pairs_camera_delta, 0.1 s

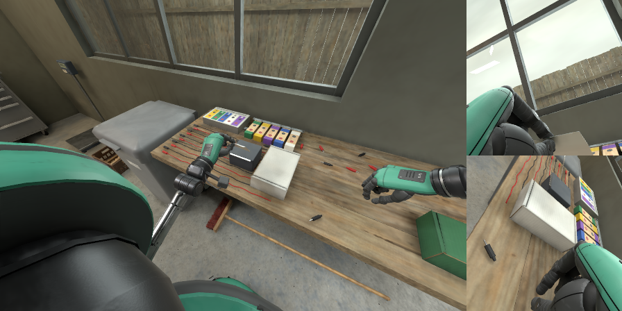R 397 122 444, 10 64 76, -73 -47 49, 0, tips 15 37 125, 16 56 125, 6 43 74, -10 40 66, -21 39 60. L -3 -46 566, 55 -13 82, 0 99 16, 0, tips 14 -41 123, 17 -50 125, 7 -45 63, -10 -42 56, -22 -41 51. Base. Head 31 41. Camera 545, -2 -73 -69

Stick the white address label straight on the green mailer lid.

R: position x=+0 y=+0 z=+0 thumb thumb_x=+0 thumb_y=+0 thumb_z=+0 index index_x=+0 index_y=+0 index_z=+0 middle middle_x=+0 middle_y=+0 middle_z=+0 little little_x=+0 little_y=+0 little_z=+0 | L: position x=+0 y=+0 z=+1 thumb thumb_x=+4 thumb_y=-15 thumb_z=-6 index index_x=+4 index_y=+20 index_z=-9 middle middle_x=+0 middle_y=+1 middle_z=+0 ring ring_x=+0 ring_y=+0 ring_z=+0 little little_x=+0 little_y=+0 little_z=+0 | base forward=+1 left=-7 turn_left=+0.0
